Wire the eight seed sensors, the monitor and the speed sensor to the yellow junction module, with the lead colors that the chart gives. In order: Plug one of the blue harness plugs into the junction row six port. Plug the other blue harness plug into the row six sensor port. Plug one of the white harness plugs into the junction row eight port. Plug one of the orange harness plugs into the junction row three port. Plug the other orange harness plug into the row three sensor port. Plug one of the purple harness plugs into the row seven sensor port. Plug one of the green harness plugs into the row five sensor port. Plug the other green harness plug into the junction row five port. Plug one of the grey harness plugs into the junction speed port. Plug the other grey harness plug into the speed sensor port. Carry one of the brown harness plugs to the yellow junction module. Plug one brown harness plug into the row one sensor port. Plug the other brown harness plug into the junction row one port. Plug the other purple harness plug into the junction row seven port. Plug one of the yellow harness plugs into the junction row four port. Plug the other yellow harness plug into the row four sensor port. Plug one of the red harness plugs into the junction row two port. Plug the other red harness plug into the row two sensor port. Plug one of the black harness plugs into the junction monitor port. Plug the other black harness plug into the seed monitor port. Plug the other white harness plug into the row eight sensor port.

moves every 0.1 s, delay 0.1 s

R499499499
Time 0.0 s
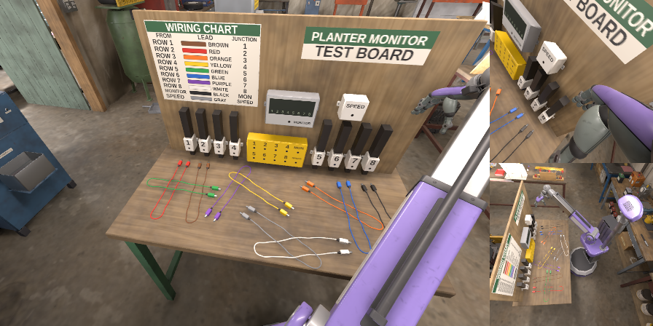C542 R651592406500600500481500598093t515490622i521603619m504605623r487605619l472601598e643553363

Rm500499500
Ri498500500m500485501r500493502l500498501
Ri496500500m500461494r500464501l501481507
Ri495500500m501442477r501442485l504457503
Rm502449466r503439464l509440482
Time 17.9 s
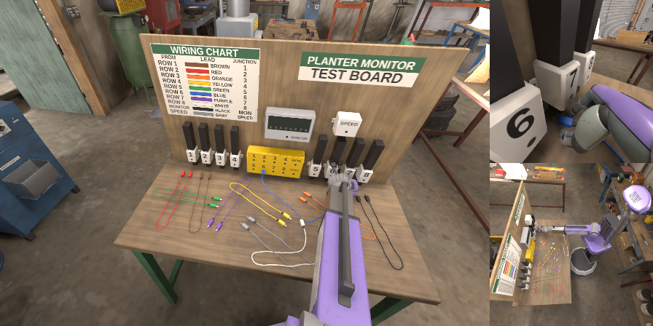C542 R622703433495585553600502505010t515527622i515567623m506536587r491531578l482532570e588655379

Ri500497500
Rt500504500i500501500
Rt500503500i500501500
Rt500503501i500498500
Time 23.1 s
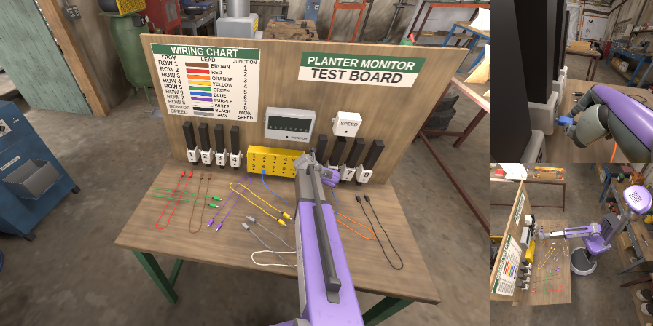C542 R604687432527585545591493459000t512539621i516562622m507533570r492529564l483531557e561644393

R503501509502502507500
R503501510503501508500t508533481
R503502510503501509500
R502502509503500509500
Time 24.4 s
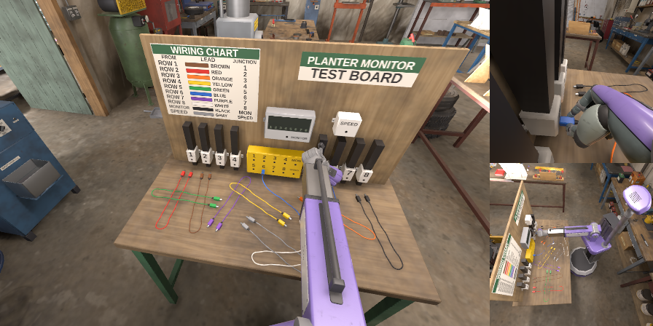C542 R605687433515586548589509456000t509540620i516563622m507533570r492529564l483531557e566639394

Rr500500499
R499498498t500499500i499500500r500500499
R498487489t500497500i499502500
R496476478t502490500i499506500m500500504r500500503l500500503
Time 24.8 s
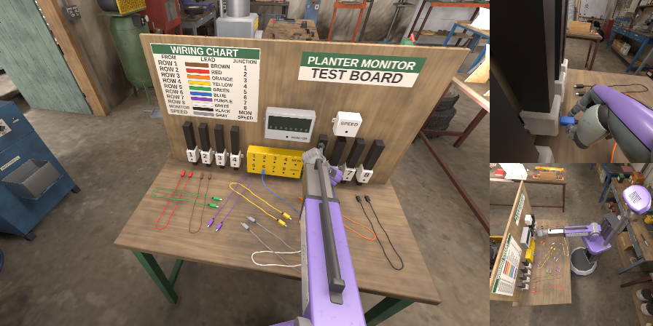C542 R605686432515586548589509456000t508538620i515566623m507533570r492529565l483531557e566637392

R495476468t504487501i500510500m500501506r500499506l500500504
R494485466t505489501i500506500m499502511r499501509l500500509
R496493477t504494501i500501500m499501506l500500505
R499498491i500497500m500501503l500500506
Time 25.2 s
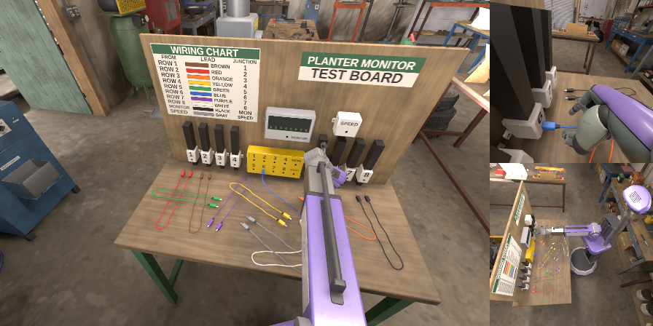C542 R603678422515586549589510456012t512527621i515574623m507534577r492529570l483531561e564632382

Rt502499501m500501506r500501503l500500504
Rr500501503l500500504
Rr500501503 B500501500
Rm500501503l500501502 B501507498
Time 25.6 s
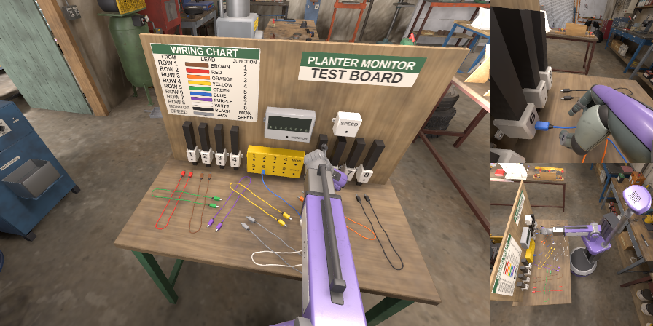C542 R602678419515586548589510456014t515524622i515571623m507535584r492530576l482531567e564632380

B503518495
Rl500501501 B505532491
Rl500501502 B507544488
B509553485
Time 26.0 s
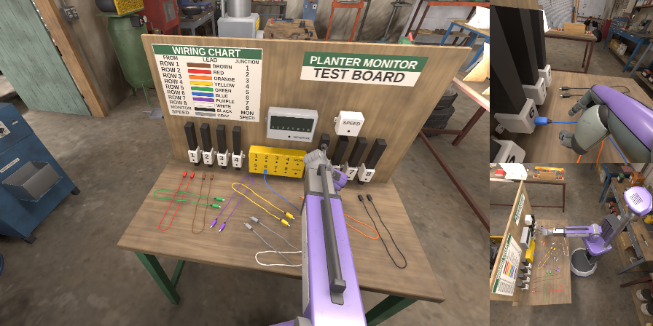C542 R602678419514586548589510456014t515525622i515571623m507536587r492531578l482531569e563632380

B510559483
B511561482
B510561483
B510558484
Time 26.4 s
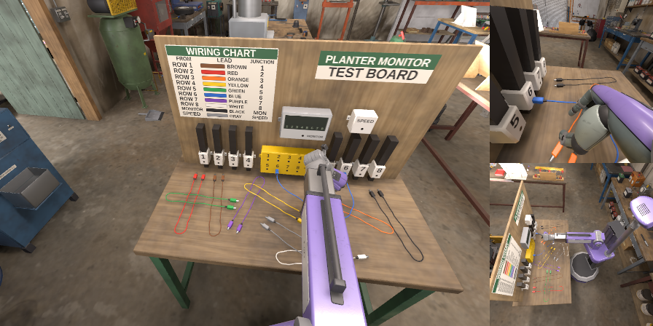C542 R602678420515586548589510456014t515525622i515571623m507536587r492531578l482532570e561632380

B508552485
B507542488
B505530492
B503516495
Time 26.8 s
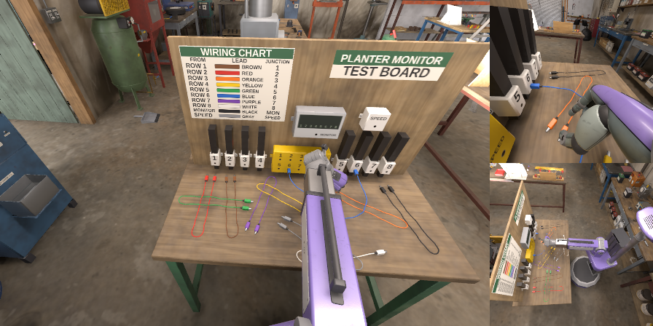C542 R603678419515586548589509456014t515525622i515571623m507536587r492531578l482532570e565631380

hold
hold
hold
hold
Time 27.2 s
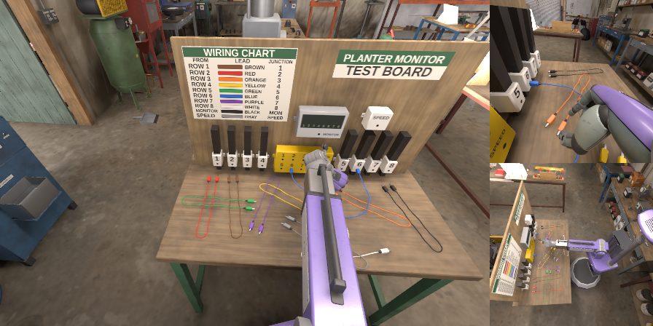C542 R603678419515586548589510456014t515525622i515571623m507536587r492531578l482532570e564632380

hold
hold
hold
R504500490500504500500
R508502478500509499500
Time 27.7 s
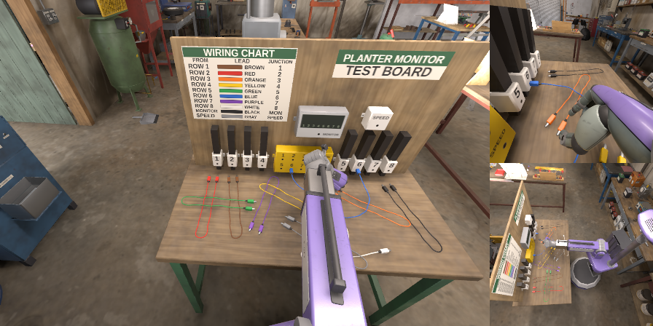C542 R602678419515586548589509455014t515524622i515571623m507536587r492531578l482532570e564632379

R514504462500516498500
R519506449500522498500
R522506443499525498500
R522506441499526498500
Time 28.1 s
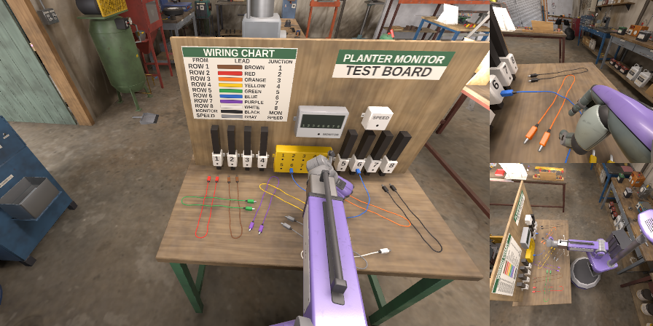C542 R609680402528586543575508435014t515525622i515571623m507536587r492531579l482532570e567634371

R522506442499526498500
R522506442498526498500
R523506443498526498500
R523508444498525499500
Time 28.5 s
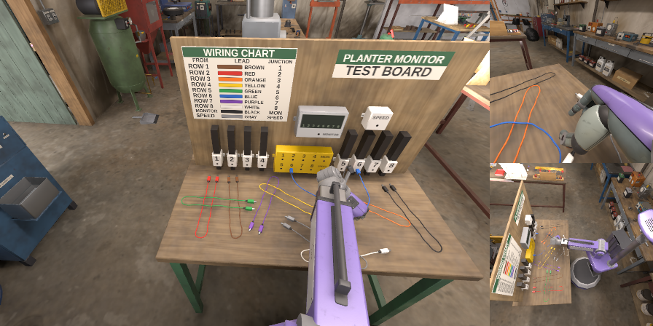C542 R617683380542585531551506414014t515525622i515571623m507536587r492531579l482532570e572636363

R523512445497525499500
R521516450497523499500
R513518468498515499500
R505516486
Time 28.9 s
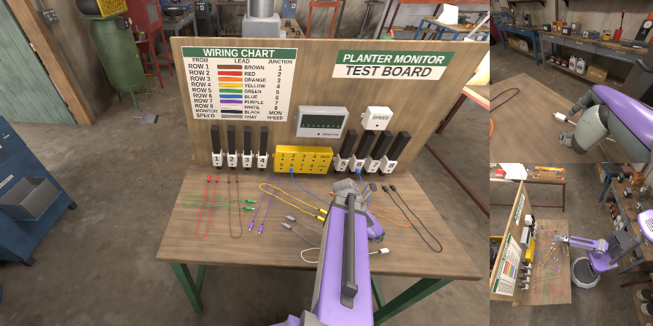C542 R627687358551585513520503402014t515525622i515571623m507536587r492531579l482532570e582641355

R501510497
hold
R500500500
hold
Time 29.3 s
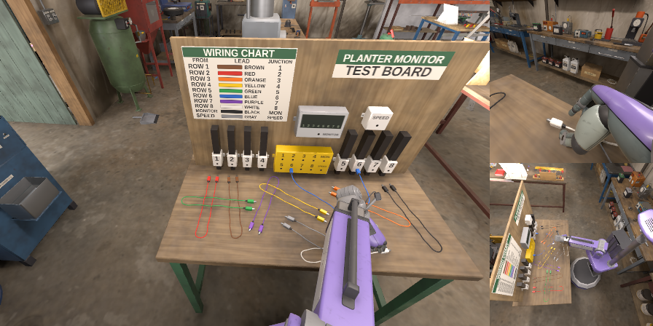C542 R628692354552585509514502401014t515525622i515571623m507536587r492531579l482532570e584645354

hold
hold
R509506497
R518514495
R521520495
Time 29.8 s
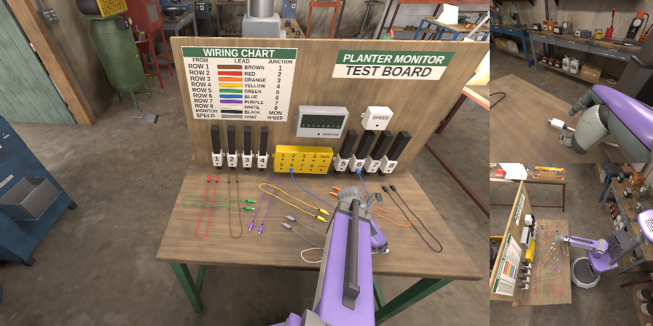C542 R632695353552585509514502401014t515525622i515571623m507536587r492531579l482532570e588647354

R516521496
R509517498
R503512499t500502500i500495500
R501506500t500505500i501492499
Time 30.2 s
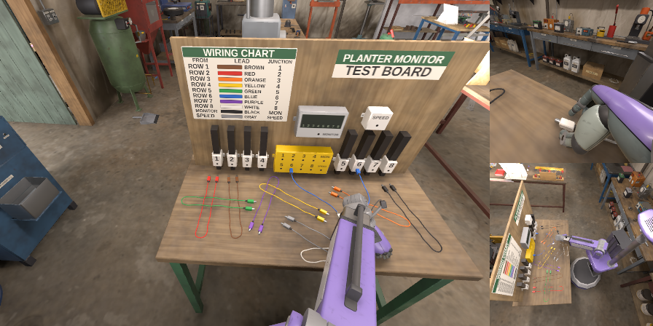C542 R636702352552585509514502401014t515525622i515571623m507536587r492531579l482532570e591653353

Rt500505500
Rt500505500
Rt500505500i499500500
Rt500505500
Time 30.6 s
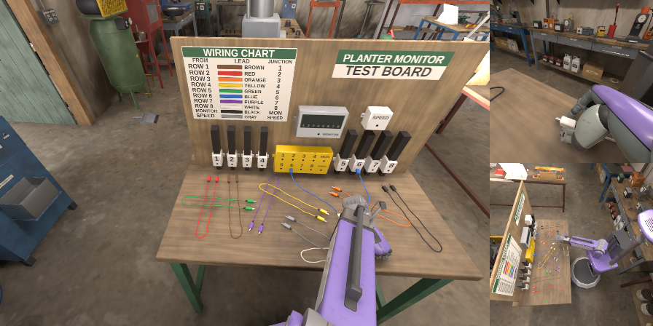C542 R636703352552585509514502401005t515530622i516563622m507536587r492531579l482532570e591654354

Rt500505500i500501500
Rt499505500i500499500
Rt499505500
Rt499505500
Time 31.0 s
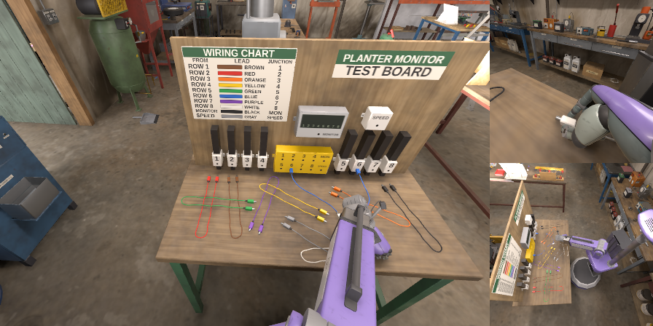C542 R636703352552585509514502401000t516535622i516564622m507536587r492531579l482532570e591654354

Rt500502499i500501500
Rt501514494i502487497m500500498r500500497l500500499
Rt503526486i505473491m500498496r500499496l501499497
R500499499i505473490m500498496r500499496l502499496
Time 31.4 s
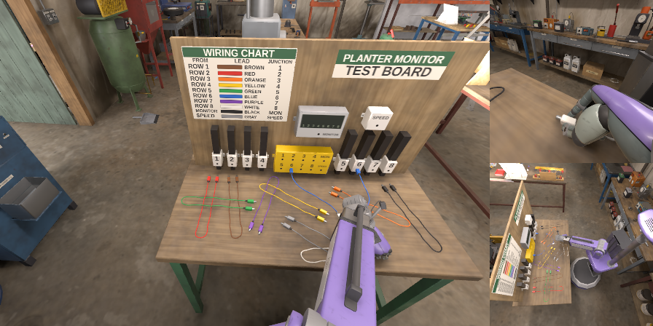C542 R636703352552585509514502401000t516538622i516563622m507536586r492531577l482532570e591654354

R500493500t501515493i503482495m500498496r500499496l502500496
R500483500500500499500t501513495i503484496m500498496r500499496l502500496
R502464501501500494500t501514494m500498496r500499496l501499496
R504447503502499489500m500499496r500499496l501499496
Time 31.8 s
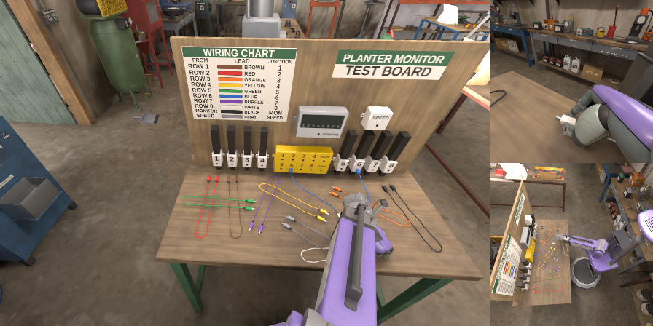C542 R637695352555583510514502401000t516538622i516562622m506533581r492530573l484531564e591648353

R506439504502500486500t501517492i502484495m500499496r500499496l500499496
R508438505502500484500t502522490i502480494m500499496r500499496
R509438505503501482500t503525488i503476492m500499496r500499496l500500498
R509438505503501482500t504527486i505472489m500499496r500499496l500501498
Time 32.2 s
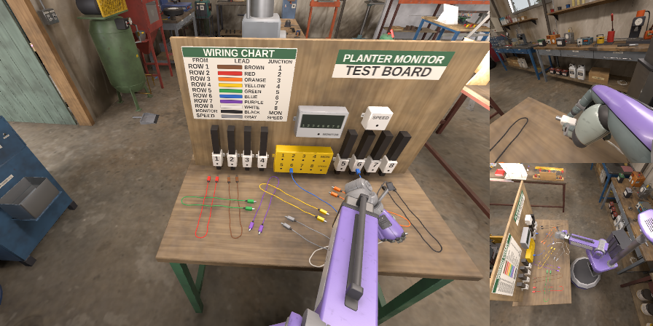C542 R640673354569572512515502401000t515538621i516562622m506532577r492529569l483530560e588637353

R509437505503500482500t505530483i504470487m501499496r500500496
R509437505502500482500t508532481i499467484m501500496l500501498
R509438505502501482500t511532481r500500497
R509438505503501482500m500500497r500500497
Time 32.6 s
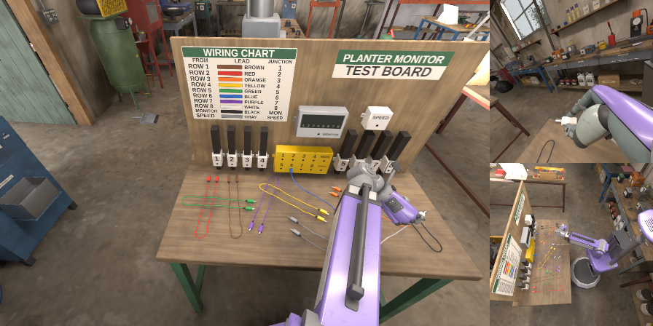C542 R644646356584553514515502401000t511539621i517561622m507532573r492528565l483531557e585623354

R509439505503500483500t511532481m500500498
R509437504502500484500
R508438504502500484500
R508438504502501484500
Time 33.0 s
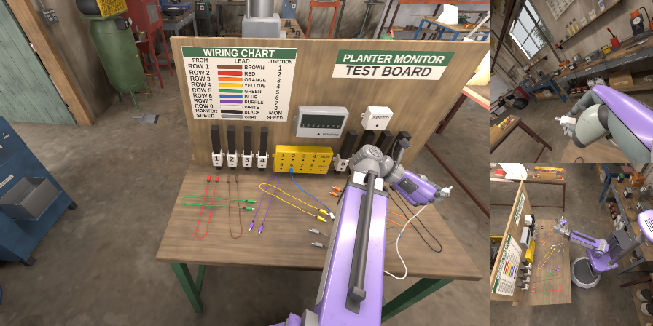C542 R648617358594531515515502401000t515538621i517561622m507532570r492528564l483531556e585607356

R508438505502501484500
R509438505502500484500
R508437504502500484500
R507437503502500485500
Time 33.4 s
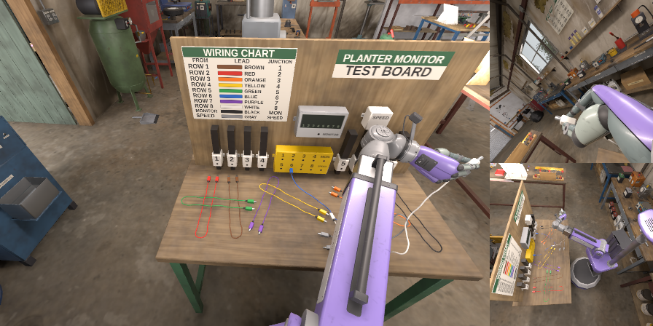C542 R652594360598512514514502401000t516538621i517561622m507532570r492528564l483531556e587598358

R505436502502500488500
R503435501501500490500
R501435500501500491500
R500435500501500492500
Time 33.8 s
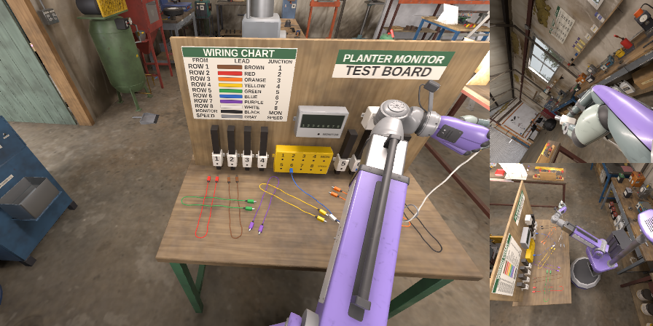C542 R653563361599496514514502401000t516538621i517561622m507532570r492528564l483531556e589577360

R500436500501500493500
R500436500501500493500
R500435500501500493500
R500438500500500493500
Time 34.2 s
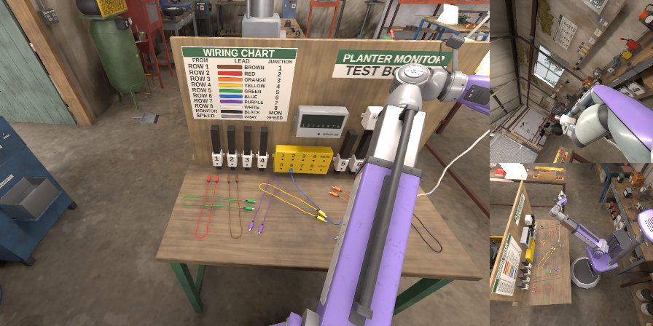C542 R653540361598489514514503401000t516538621i517561622m507532570r492528564l483531556e590563361

R500449500500500494500
R500464500500500495500
R500480500
Rt507532481i506467485l501500501
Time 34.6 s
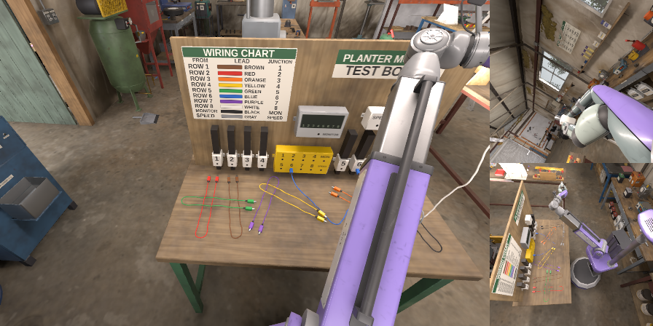C542 R653521361597482514514502401000t516538621i517561622m507532570r492528564l483531556e591547363

hold
hold
hold
hold
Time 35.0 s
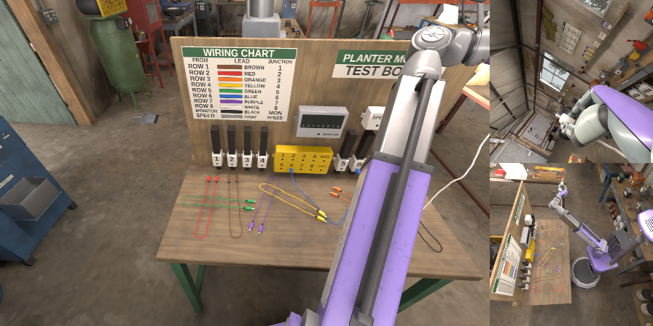C542 R653521361597482514514502401000t520538621i516561622m507532570r492528564l483531556e592547363

Rt502532482
hold
R497503500
R491514503500498503500t500531482
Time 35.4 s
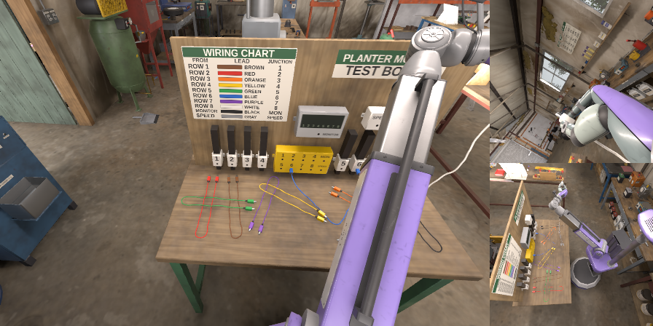C542 R653521361597481514514502401000t521539621i516561622m507532570r492528564l483531556e592547363

R482528507499495506500
R473545512497493510500
R466556515496491512500
R464560516495491513500
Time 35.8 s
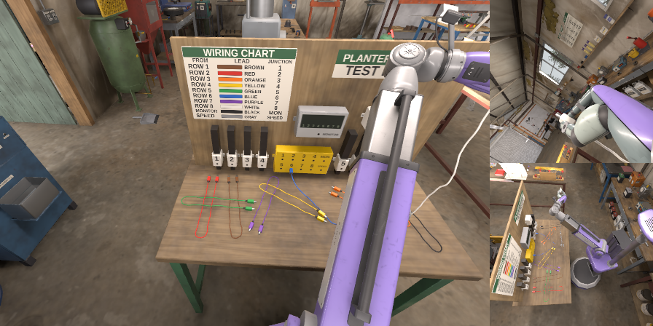C542 R645535365597492522522501402000t520539621i516561622m507532570r492528564l483531556e584554362

R464561516495490513500
R466561518494489513500t500531483i507466485
R469561521494488513500
R473562525493486513500
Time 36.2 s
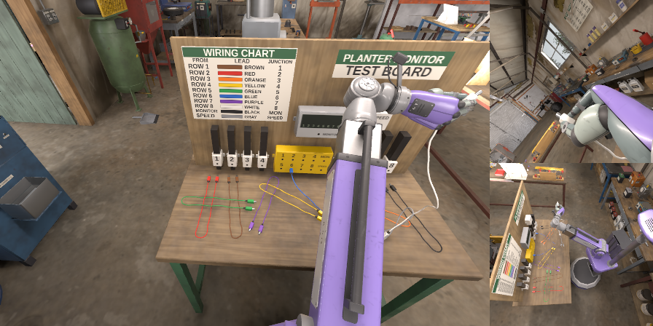C542 R628565374592513538538498408000t520539621i516562622m507532570r492528564l483531556e566574359

R478561529493484513500
R482560532492482512500
R485560535491481511500t500531483i507465484
R486560536490480511500
